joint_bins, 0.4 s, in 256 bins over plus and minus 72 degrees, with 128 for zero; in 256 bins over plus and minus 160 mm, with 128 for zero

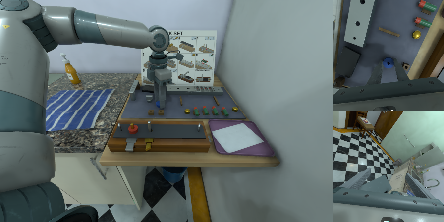R joints 147 -7 0 116 118 -75 35, -146 -1 443, -37 78 -51, 60 62 52, 128. L joints 127 42 -118 108 115 -81 16, 560 242 14, 0 0 -100, -66 -75 0, 39. Torso joints 527. Base. Head 22 39. Camera 132 34 348, 72 30 -63, 38 -92 0

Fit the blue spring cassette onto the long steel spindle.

128 128 128 128 128 128 128 255 131 128 129 129 131 126 131 53 128 128 128 128 128 128
